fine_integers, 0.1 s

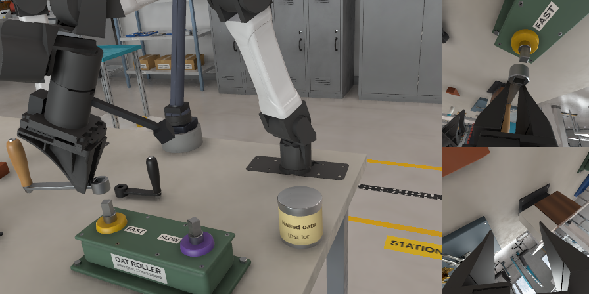R 329 -363 114, 50 50 -71, -13 85 51, 75. L 411 88 128, 12 -41 -90, 96 28 0, 16. Camera 810 520 400, -82 -42 -40, -41 90 -11
32861,-36322,11364,275,24911,7331,7500,41061,8773,12762,16557,22130,-3679,1613

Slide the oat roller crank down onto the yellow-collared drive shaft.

32860,-36325,11364,276,24911,7331,7500,41276,8810,12770,16470,22206,-3571,613
